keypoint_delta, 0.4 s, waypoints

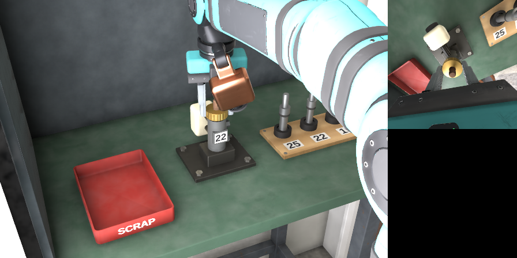R 31 498 801, 0 100 0, 100 0 6, 44. Camera 1453, -2 56 83, 100 3 0

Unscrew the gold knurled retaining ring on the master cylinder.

R500500500497501535504500465
